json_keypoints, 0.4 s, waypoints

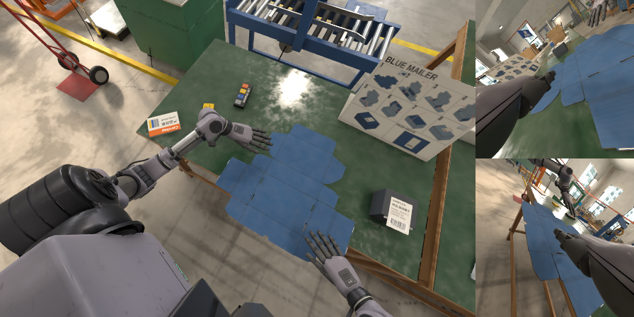R 339 -235 858, 6 16 -99, 34 93 17, 29, tips 56 104 74, 30 144 97, 5 153 102, -20 145 98, -44 122 85. L 459 262 859, 15 -20 -97, -59 77 -26, 29, tips 55 -104 75, 30 -142 99, 5 -153 102, -20 -145 97, -44 -122 85. Base. Camera 198 41 1597, 25 27 -93, 73 -68 0
{"right": {"points": [331.2, -254.2, 976.4, 330.3, -258.0, 854.0, 347.0, -212.2, 862.4], "thumb": [55.8, 104.0, 74.2], "index": [30.3, 143.6, 97.0], "middle": [5.0, 153.2, 102.0], "ring": [-20.1, 144.5, 97.6], "little": [-44.2, 121.9, 85.4]}, "left": {"points": [440.5, 286.7, 975.3, 444.6, 281.0, 853.1, 473.4, 243.5, 865.6], "thumb": [55.3, -103.6, 74.7], "index": [30.1, -141.9, 99.0], "middle": [5.0, -153.1, 101.9], "ring": [-20.1, -144.7, 97.5], "little": [-44.3, -122.2, 85.1]}, "base": [0.0, 0.0, 0.000]}

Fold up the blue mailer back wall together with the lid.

{"right": {"points": [274.9, -229.5, 935.2, 271.1, -242.7, 813.4, 283.6, -195.1, 817.9], "thumb": [55.1, 103.5, 75.2], "index": [30.7, 143.6, 97.1], "middle": [5.0, 153.3, 101.9], "ring": [-19.6, 144.1, 97.8], "little": [-44.8, 122.4, 85.0]}, "left": {"points": [470.8, 354.3, 935.7, 480.8, 342.3, 814.2, 511.1, 307.0, 830.1], "thumb": [55.7, -103.9, 74.8], "index": [30.0, -144.3, 95.8], "ring": [-19.8, -144.2, 97.9], "little": [-43.8, -122.5, 85.0]}, "base": [0.2, -0.2, 0.000]}
